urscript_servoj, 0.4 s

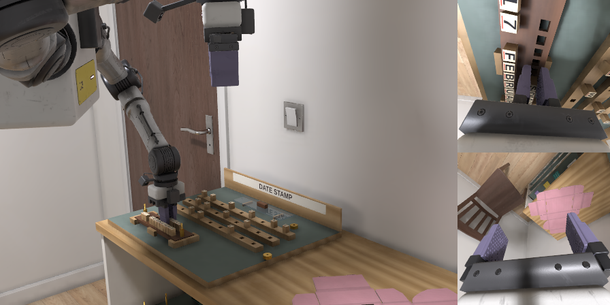R joints 139 75 -120 126 -70 98 -131, 365 -367 1400, 0 0 -100, 0 100 0, 94. L joints 11 67 -73 116 33 -56 6, 214 350 896, 0 0 -100, 83 55 0, 13. Torso joints 662. Base. Camera 332 -1241 1513, 4 96 -26, 100 -5 -4
servoj([2.4262, 1.3153, -2.0980, 2.2013, -1.2298, 1.7021, -2.2883]) # right
rq_move(0) # right
servoj([0.1979, 1.1766, -1.2744, 2.0262, 0.5817, -0.9782, 0.1074]) # left
rq_move(220) # left
set_torso([0.662])
set_base([0.000, 0.000, 0.0000])

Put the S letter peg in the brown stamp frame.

servoj([0.1970, 1.1742, -1.2747, 2.0224, 0.5804, -0.9763, 0.1068]) # left
rq_move(190) # left
set_base([0.000, 0.000, -0.0001])
